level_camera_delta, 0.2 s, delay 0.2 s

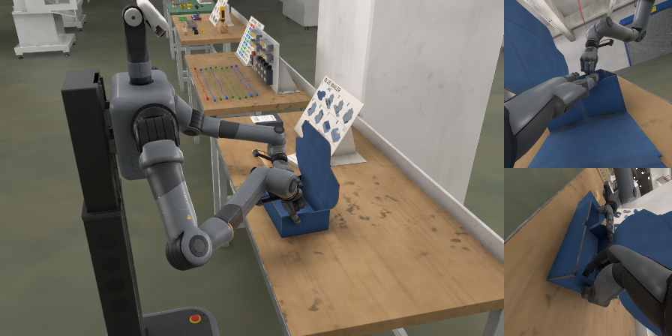R 136 844 1254, 35 94 -3, 4 2 100, 4, tips 14 31 121, 25 60 122, 6 44 69, -13 41 61. L 90 888 1492, -13 78 -61, -39 52 76, 48, tips 71 -87 86, 34 -146 92, 6 -157 97, -22 -146 94. Base. Camera 907, 0 46 89, 100 1 0

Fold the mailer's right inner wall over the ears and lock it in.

R498505499491498499496t506526492i498482494m500500498r500501498 L497512501500500503505t504505502i500500500m500500500r500502503 B500500500
